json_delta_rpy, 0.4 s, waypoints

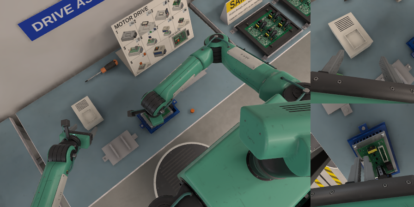R 392 57 98, -1 -1 -100, 96 -26 0, 7. L 533 324 133, 44 -46 -77, -71 -70 1, 79. Base. Camera 174 228 1064, 27 -22 -94, -62 -79 1

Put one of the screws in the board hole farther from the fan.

{"right": {"position": {"x": -1.9, "y": 7.2, "z": -20.9}, "rotation": {"roll": 0.5, "pitch": 0.0, "yaw": -0.1}, "grip": 0.04}, "left": {"position": {"x": -0.1, "y": -1.3, "z": 0.5}, "rotation": {"roll": 0.1, "pitch": 0.0, "yaw": 0.0}}, "base": {"forward": 0.0, "left": -0.3, "turn_left": 0.0}}
